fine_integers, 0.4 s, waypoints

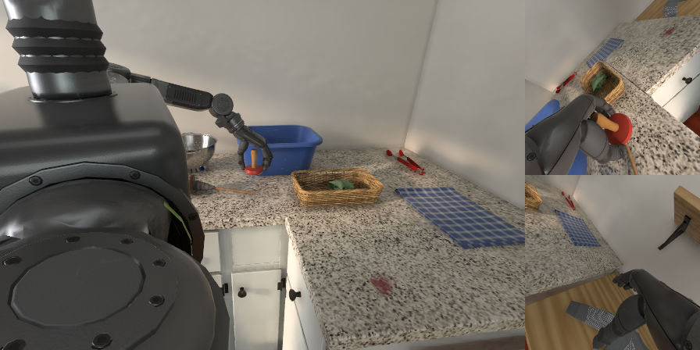R 517 -277 192, 17 5 -98, 94 28 17, 96, tips 15 -12 123, 21 106 124, 4 106 125, -13 107 122, -28 104 102. L 347 480 126, 0 0 -100, -91 42 0, 56, tips 15 -12 124, 21 -84 125, 4 -82 125, -13 -77 122, -27 -80 109. Base. Camera 51 -302 471, 35 84 -41, 92 -38 1
51700,-27733,19234,18078,24296,2122,9600,1496,-1206,12306,2110,10566,12424,397,10633,12532,-1252,10670,12162,-2814,10436,10222,34698,47976,12646,16909,-26436,53,5571,1515,-1210,12426,2078,-8399,12534,374,-8163,12525,-1259,-7726,12162,-2730,-7984,10921,0,0,0

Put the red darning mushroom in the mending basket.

51731,-27717,19214,18077,24301,2131,9600,1492,-1200,12307,2113,10562,12425,393,10631,12533,-1256,10666,12164,-2816,10434,10224,43886,45214,12740,19353,-24777,-24,4129,1604,-2359,12316,2039,-7462,12465,387,-7982,12496,-1263,-7776,12157,-2724,-8019,10925,8,17,1
